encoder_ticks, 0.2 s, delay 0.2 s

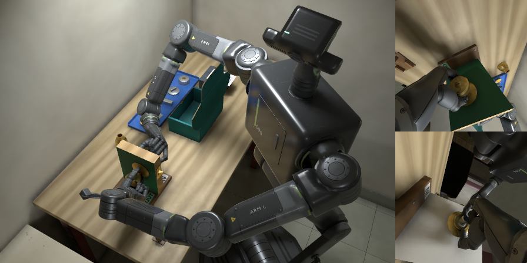R joints 71 70 -117 95 14 57 -38, 383 -222 929, 71 67 -21, -66 74 12, 20, tips 6 23 105, 18 71 108, 6 45 63, -10 43 56, -22 42 51. L joints 68 -2 -85 46 121 -73 92, 427 -179 932, -56 -82 -5, 0 -7 100, 20, tips 15 -31 123, 24 -69 124, 6 -63 123, -10 -43 56, -22 -42 51. Torso joints 359. Base. Camera 483 574 1939, -23 -64 -74, -94 34 0
2853,2849,712,3132,2208,2699,1616,20,6,23,105,18,71,108,6,45,63,-10,43,56,-22,42,51,2818,2027,1084,2567,3425,1216,3091,20,15,-31,123,24,-69,124,6,-63,123,-10,-43,56,-22,-42,51,359,0,0,2048

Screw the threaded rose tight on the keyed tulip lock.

2798,2798,723,3054,2301,2826,1687,4,20,41,100,20,51,99,6,44,63,-10,42,56,-21,41,51,2813,2024,1087,2571,3431,1221,3095,5,20,-55,114,22,-56,121,5,-57,125,-11,-43,56,-21,-41,51,359,0,0,2048
